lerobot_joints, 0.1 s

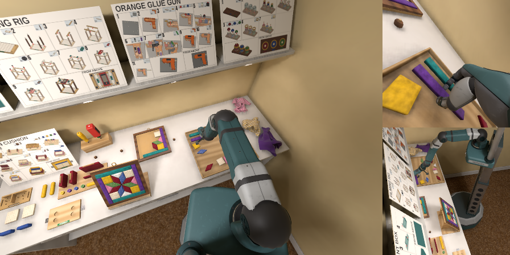R joints -18 89 74 -21 -13, 621 192 21, 6 -12 -99, 88 48 0, 11, tips 15 28 124, 16 66 125, 6 43 74. Torso joints 905. Base. Head 9 56. Camera 10 184 1045, 55 9 -83, 15 -99 0
{"j1.pos": -18.2, "j2.pos": 88.9, "j3.pos": 74.1, "j4.pos": -20.6, "j5.pos": -13.0, "grip.pos": 11, "thumb_x.pos": 15.5, "thumb_y.pos": 28.4, "thumb_z.pos": 124.2, "index_x.pos": 15.6, "index_y.pos": 65.7, "index_z.pos": 125.2, "middle_x.pos": 6.4, "middle_y.pos": 43.0, "middle_z.pos": 73.9, "t1.pos": 905.2, "forward.pos": 0.0, "left.pos": 0.0, "turn_left.pos": 0.0, "pan.pos": 8.8, "tilt.pos": 56.0}

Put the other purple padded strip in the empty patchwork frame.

{"j1.pos": -18.2, "j2.pos": 88.9, "j3.pos": 74.1, "j4.pos": -20.6, "j5.pos": -13.0, "grip.pos": 0, "thumb_x.pos": 15.9, "thumb_y.pos": 33.9, "thumb_z.pos": 122.9, "index_x.pos": 15.9, "index_y.pos": 61.0, "index_z.pos": 124.0, "middle_x.pos": 6.4, "middle_y.pos": 43.5, "middle_z.pos": 71.9, "t1.pos": 905.2, "forward.pos": 0.0, "left.pos": 0.0, "turn_left.pos": 0.0, "pan.pos": 8.9, "tilt.pos": 56.0}
